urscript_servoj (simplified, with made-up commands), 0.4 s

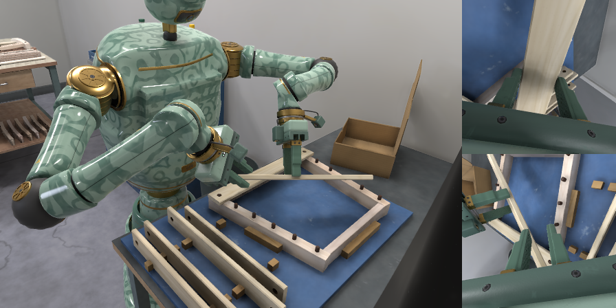R joints 68 46 -41 118 -118 94 15, 484 -113 214, 17 67 -72, 38 -72 -58, 24. L joints 97 37 -85 121 -137 79 -64, 506 43 165, 41 -40 -82, 66 -49 57, 49. Torso joints 254. Base. Camera 867 -571 605, -59 64 -49, 72 69 2
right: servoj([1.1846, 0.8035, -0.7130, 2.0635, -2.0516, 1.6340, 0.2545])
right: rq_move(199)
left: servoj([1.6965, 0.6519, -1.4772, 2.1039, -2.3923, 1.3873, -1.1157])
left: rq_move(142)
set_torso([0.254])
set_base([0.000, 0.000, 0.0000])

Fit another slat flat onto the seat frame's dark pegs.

right: servoj([1.2552, 0.8766, -0.8360, 2.2475, -2.3115, 1.7510, 0.4917])
left: servoj([1.7609, 0.6459, -1.5124, 2.1257, -2.3303, 1.6106, -1.0015])
left: rq_move(167)
set_base([0.000, 0.000, -0.0001])
